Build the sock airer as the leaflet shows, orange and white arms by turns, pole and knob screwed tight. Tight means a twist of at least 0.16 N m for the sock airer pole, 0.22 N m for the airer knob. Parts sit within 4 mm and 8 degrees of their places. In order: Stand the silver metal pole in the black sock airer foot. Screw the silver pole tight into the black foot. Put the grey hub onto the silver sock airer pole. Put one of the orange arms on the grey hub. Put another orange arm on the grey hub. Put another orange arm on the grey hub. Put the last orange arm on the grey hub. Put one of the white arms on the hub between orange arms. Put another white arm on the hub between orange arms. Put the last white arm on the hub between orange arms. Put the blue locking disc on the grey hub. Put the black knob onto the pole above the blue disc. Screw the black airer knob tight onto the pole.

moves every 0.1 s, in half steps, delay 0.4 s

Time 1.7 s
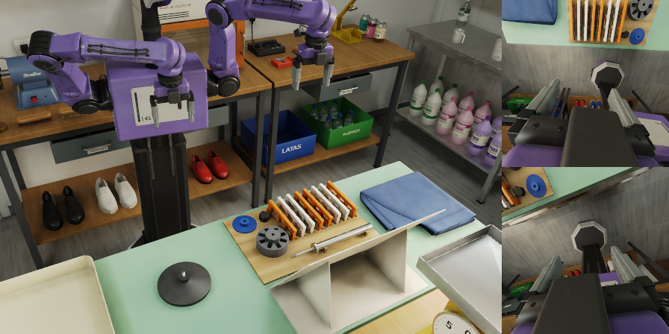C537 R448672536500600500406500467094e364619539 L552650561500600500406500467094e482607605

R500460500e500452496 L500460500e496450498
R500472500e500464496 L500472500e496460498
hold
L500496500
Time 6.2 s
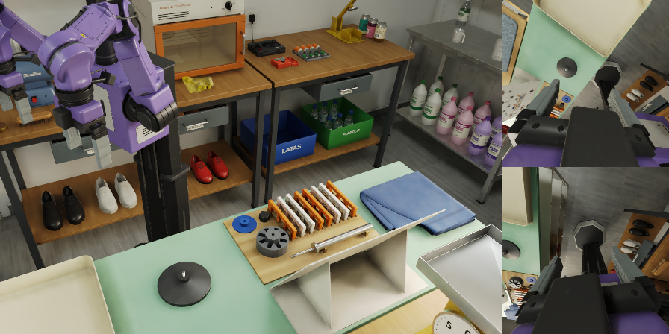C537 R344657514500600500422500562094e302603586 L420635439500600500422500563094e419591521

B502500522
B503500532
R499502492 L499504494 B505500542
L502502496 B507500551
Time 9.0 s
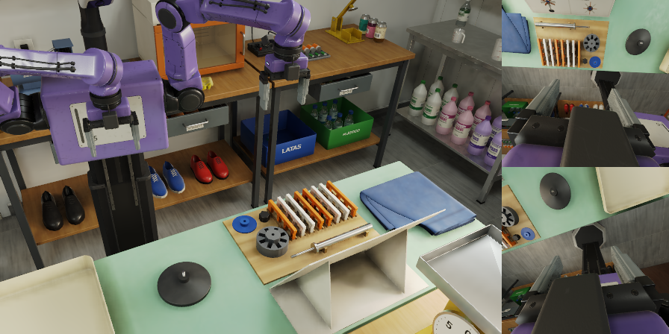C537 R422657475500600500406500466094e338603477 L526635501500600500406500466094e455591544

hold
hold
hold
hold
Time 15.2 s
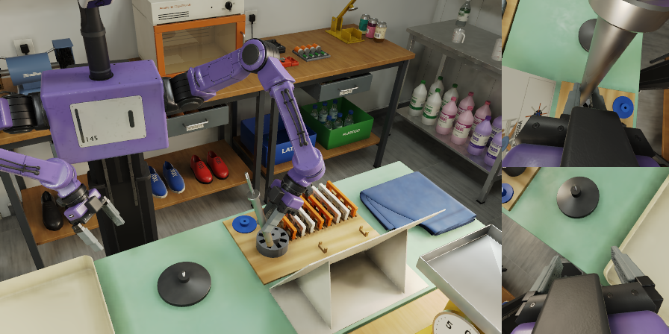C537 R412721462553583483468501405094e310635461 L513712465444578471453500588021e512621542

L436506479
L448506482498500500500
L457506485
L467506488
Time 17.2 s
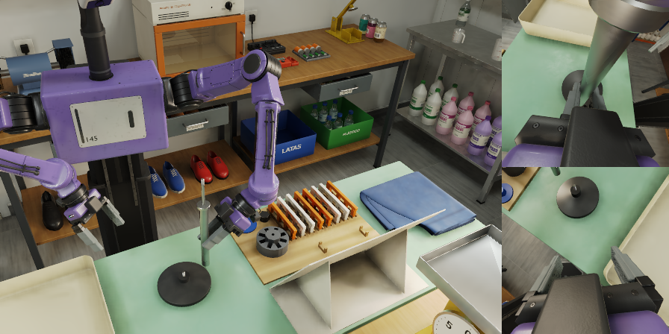C537 R412721462553583483468501405094e310635461 L476715452429560463454500589021e512626536

L464500484
L471498487
L477498489
L485498494
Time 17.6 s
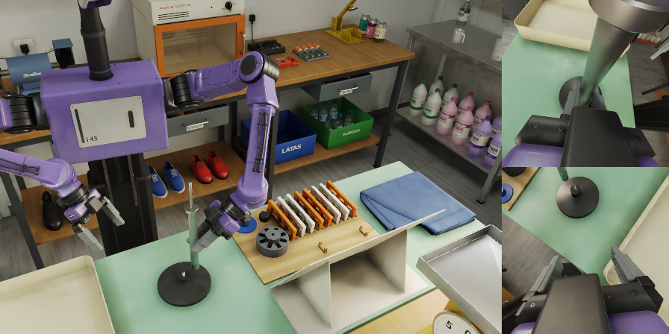C537 R412721462553583483468501405094e310635461 L468715448429560463454500589021e510626532

L492500499
L498504500
L500508502
L502510500
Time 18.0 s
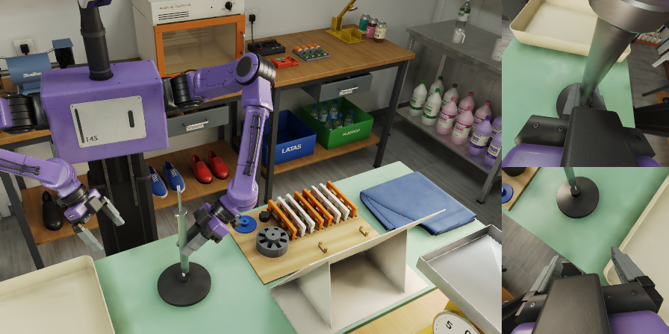C537 R412721462553583483468501405094e310635461 L463715446429560463454500589021e508626528

L500510500
L500508500
hold
hold
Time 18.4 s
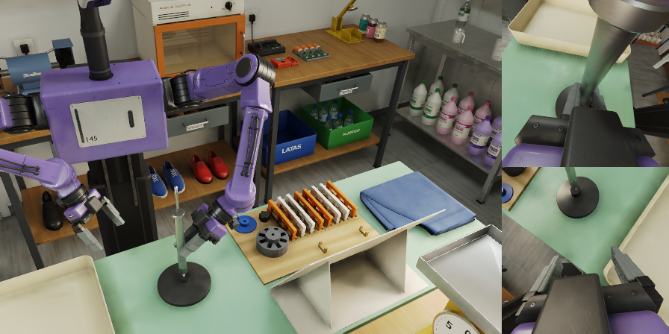C537 R412721462553583483468501405094e310635461 L461716446429560463454500589021e508627528

hold
L500506502
L500510500
L500510500
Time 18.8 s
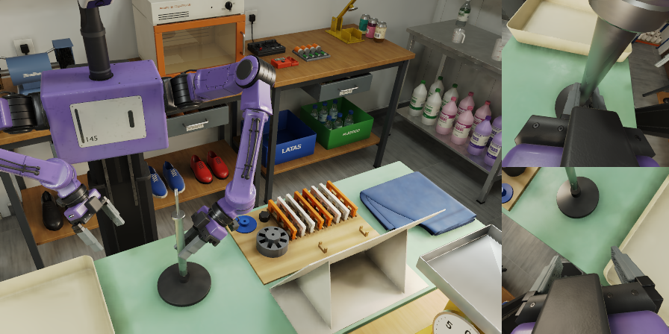C537 R412721462553583483468501405094e310635461 L461717445429560463454500589021e508627527

L500504500500500500525
hold
hold
hold
hold
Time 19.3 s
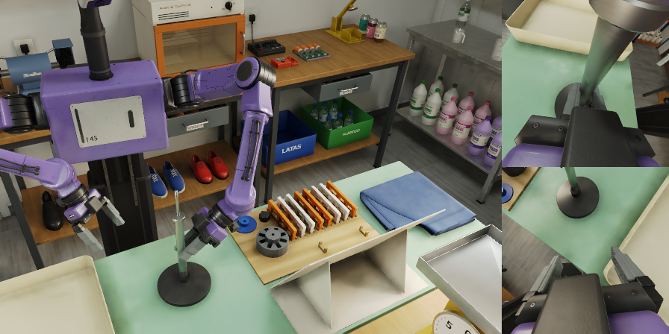C537 R412721462553583483468501405094e310635461 L462719446429560463454500589021e508629527

Le517516512
L500500500e533532526
L500500500e543548531
Le543552533
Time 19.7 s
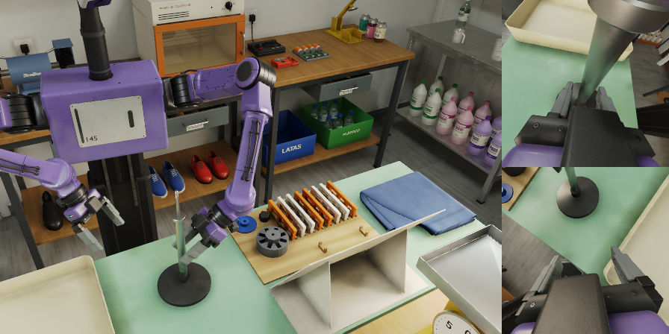C537 R412721462553583483468501405094e310635461 L461719446429560463454500589046e508629527

Le539552532
Le535554532
Le529552529
Le527556529
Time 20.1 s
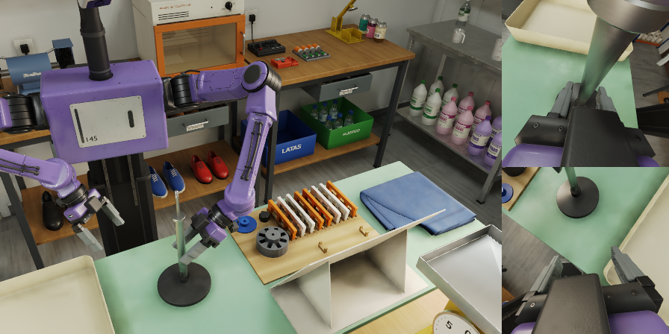C537 R412721462553583483468501405094e310635461 L461719446429560463454500589046e513633530

Le523556527
Le521560527
Le517560524
Le515560526
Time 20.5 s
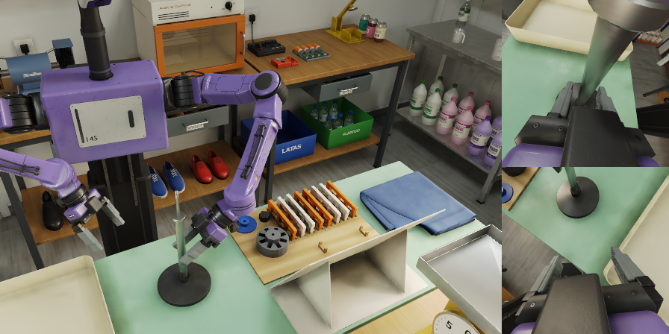C537 R412721462553583483468501405094e310635461 L461719446429560463454500589046e519642535

L517480510
L546452523
L567422532502482496500
L571412530507458489500
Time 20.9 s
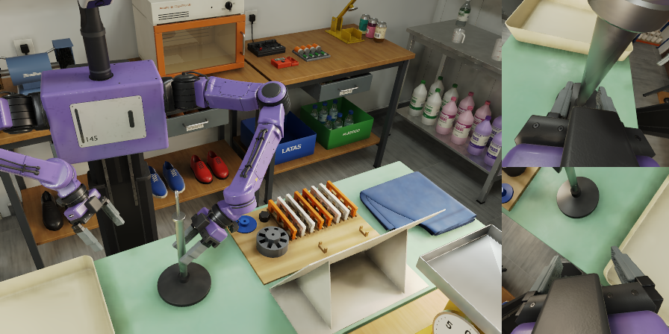C537 R412721462553583483468501405094e310635461 L461719446429560463454500589046e523653540

L558416521514432485500e506448589
L545426511518418484500e498446568
L534434506520412484500e489436541
L532434502524408487500e478412516
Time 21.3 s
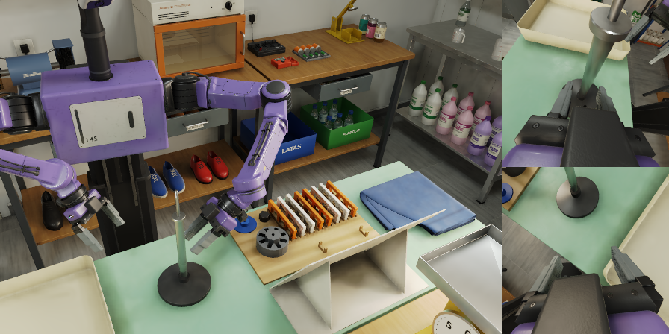C537 R412721462553583483468501405094e310635461 L470710449432562460449500586046e526655548

L530434503525404489500e467392492
L530428505529398493500
L525422509533392496500
L521418510534386500500
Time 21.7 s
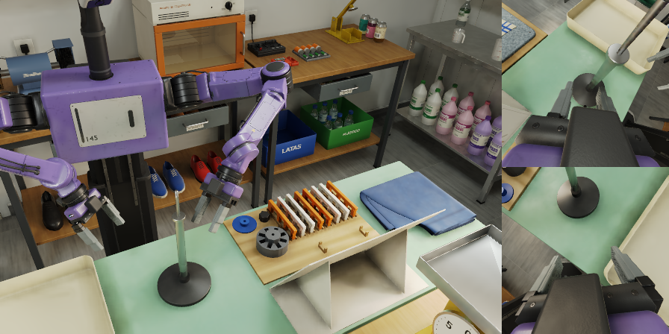C537 R412721462553583483468501405094e310634461 L478697451464572441415499552046e526646561

L513416511534382506500e380362438
L503414510533380512500e372386437
L495414508530382519500e374410438
L481418504525382525500e376432436
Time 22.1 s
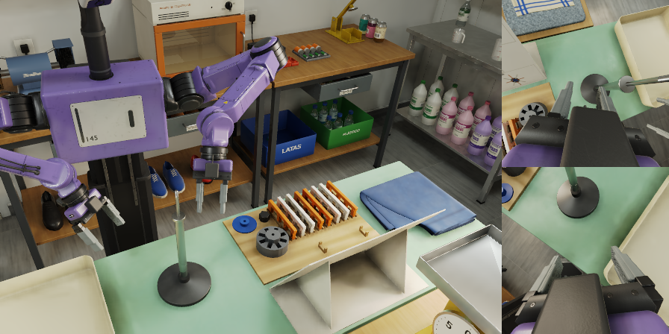C537 R412721462553583483468501405094e310634460 L482686452498582443400498501046e518626558

L468424496521382528500e385452433
L449440486515382530500e395474430
L430464474508384533500e407490429
L425500470502384532500e428502438
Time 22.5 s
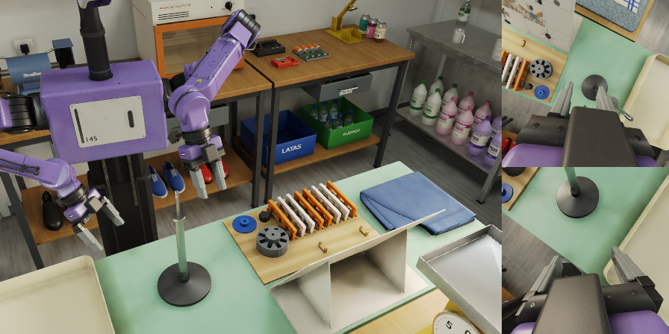C537 R412721462553583483468501405094e310635461 L483670454526593474431499428046e498604548

L427530468496386534500e439504453
L443556473493404527500
L460576479494436519500
L477580489495468509500
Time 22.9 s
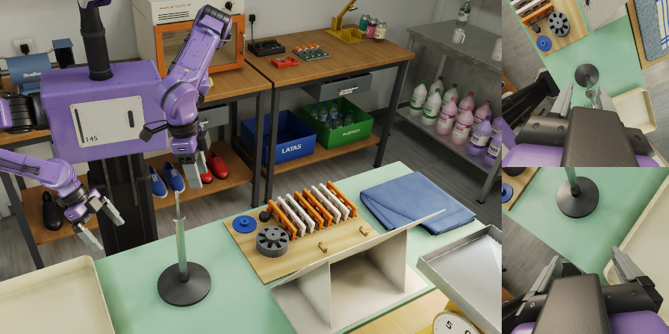C537 R412721462553583483468500405094e310634461 L474660452516599499496499400046e479598536

L489574495498488504500
L494558497
L498544500
L500528500
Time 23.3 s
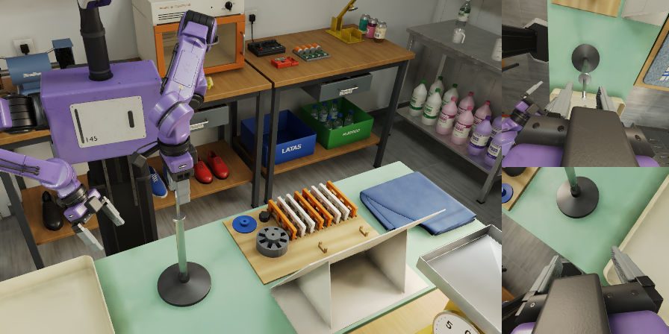C537 R412721462553583483468501405094e310635461 L465668447502600501545500411046e470599529

hold
L500504500
L500500500
hold
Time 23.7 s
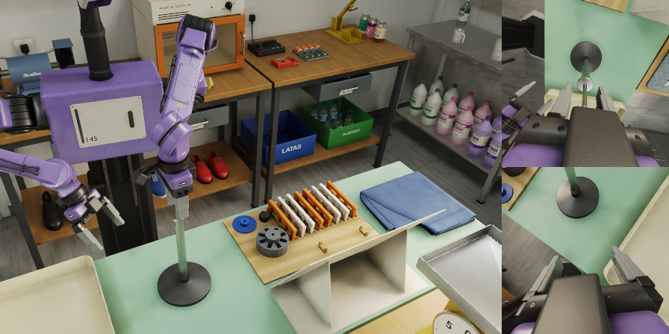C537 R412721462553583483468501405094e310635461 L463680446500600500550500413046e469600526

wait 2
L500512500
L500522500
L500526500
L500516500
L500508500
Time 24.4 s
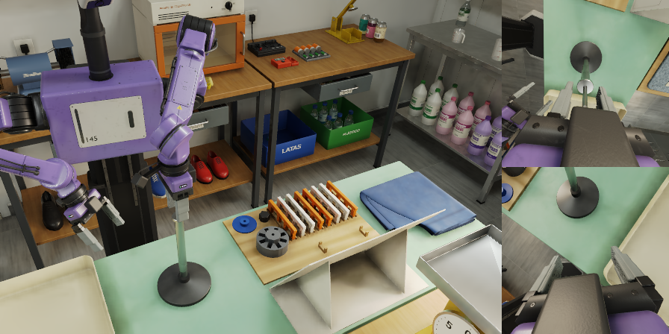C537 R412721462553583483468501405094e310635461 L463682446500600500550500413046e469601526

L500502502500500500484
hold
hold
hold
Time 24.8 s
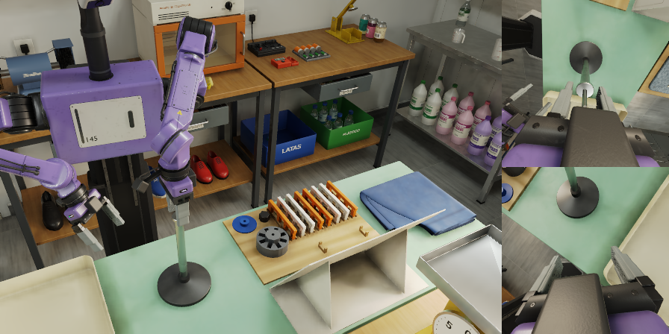C537 R412721462553583483468501405094e310635461 L463685446500600500550500413046e469601525

L500502500500508500500e512502499
L500502500500546500500e530508499
L500502500500592500500
L502502500500626500500
L502502500500638502500e567528497
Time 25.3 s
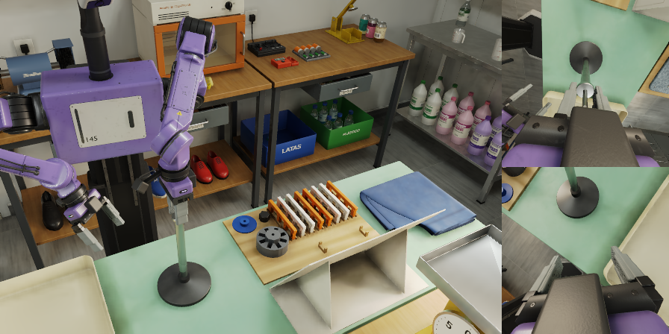C537 R412721462553583483468501405094e310635461 L463685446500600500550500413033e469601525

L500502500500640502500
L500502500500640500500e567538495
L500502500500640500500
L500502500500640500500
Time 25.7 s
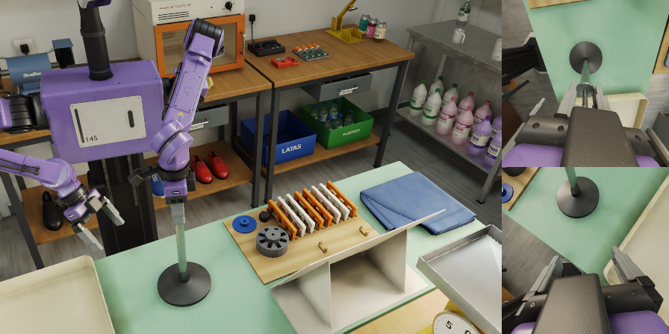C537 R412721462553583483468501405094e310635461 L463685446500600500508500400033e475603525

L500502500500640500500e551544492
L500502500500640500500
L500502500500640502500
L500502500502640502500e542548489
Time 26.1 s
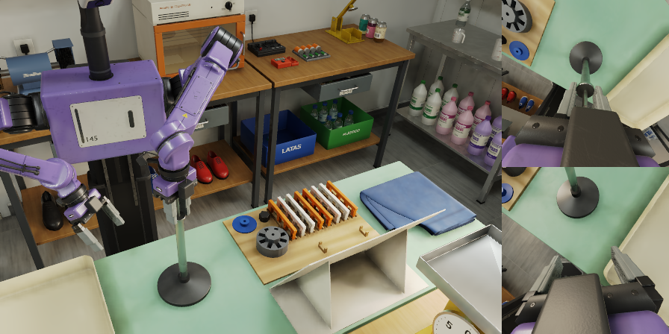C537 R412721462553583483468501405094e310635461 L463685447500600500430500429033e487609524

L500502500502638502500
L500502500500638500500e536552488
L500502500500640500500
L500502500500640500500
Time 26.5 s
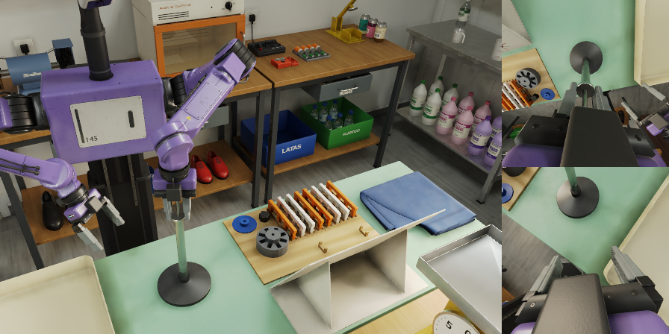C537 R412721462553583483468501405094e310635461 L463686447500600500400500506033e495616523

L500502500500640502500e523548489
L498502500500640502500
L500502500500640502500e519552488
L498502500500640500500
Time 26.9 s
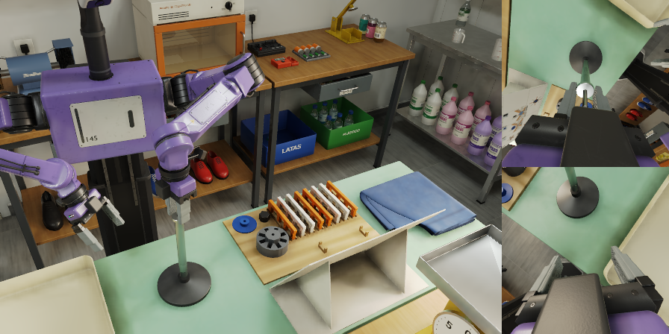C537 R412721462553583483468501405094e310634461 L463685447500600500431500572033e501625521

L500502500500638500500e513550487
L500502500500640500500
L500502500500640502500
L500504500500640502500e507548489
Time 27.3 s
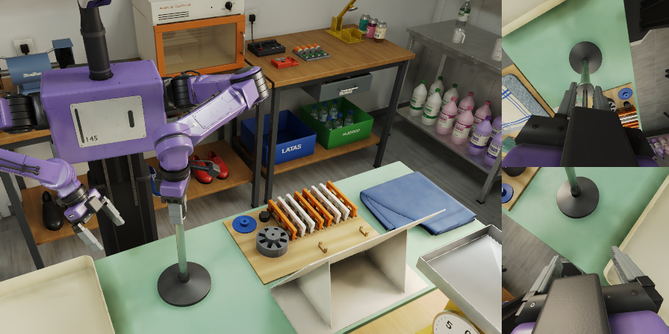C537 R412721462553583483468501405094e310634461 L463685446500600500520500598033e505633519

L500504500500638502500
L500504502500638500500e503550488
L500504502500640500500
L500504500500640500500e499552488
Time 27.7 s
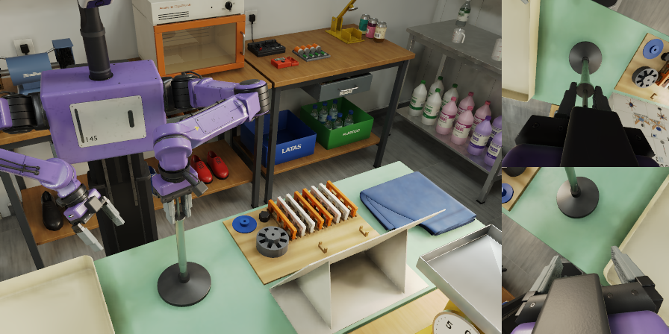C537 R412721462553583483468501405094e310634461 L463685446500600500587500549033e507641517

L500504500500640502500
L500504500500632502500e495550487
L500504500500592500500
L500504500500546500500
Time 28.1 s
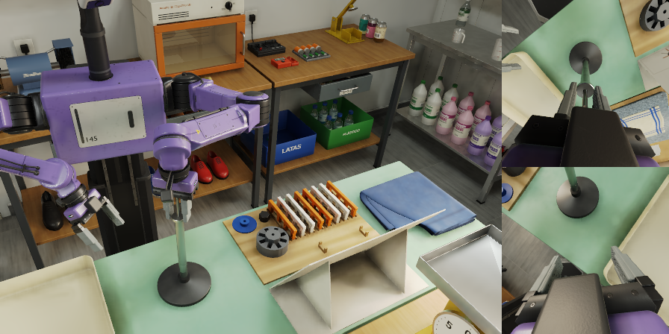C537 R412721462553583483468501405094e310635461 L463686446500600500595500467033e507649515

hold
hold
hold
L500502500502500500511
